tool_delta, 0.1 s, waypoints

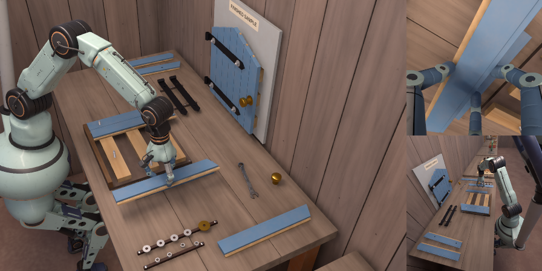R -113 979 941, 4 100 -7, -46 8 89, 55, tips 0 -40 147, 26 20 145, -28 19 145. Base. Camera 1070, 1 65 76, 100 -2 0

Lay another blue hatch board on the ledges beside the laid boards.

R492583489499500500486t500510498i495494498m505494498 B500500500
